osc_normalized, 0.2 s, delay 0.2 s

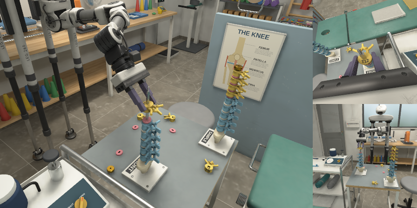R 970 -227 1040, 69 -2 -73, -3 -100 0, 39. Base. Camera 1281 -673 1407, -44 70 -56, 83 56 5

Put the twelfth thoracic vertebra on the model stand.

[0.000, -0.001, -0.050, 0.000, 0.000, 0.000, 0.05, 0.000, 0.000, 0.000]
